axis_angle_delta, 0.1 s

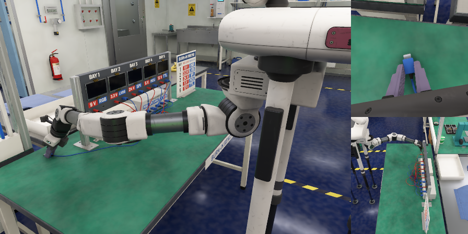R 990 179 16, 48 18 -86, 37 -93 1, 19. Base. Camera 31 695 587, 48 -78 -39, -85 -52 -1

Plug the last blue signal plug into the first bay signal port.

position: -0.8 -0.3 1.4; rotation: -0.79 0.56 -0.24 0.2; gripper: 1.0
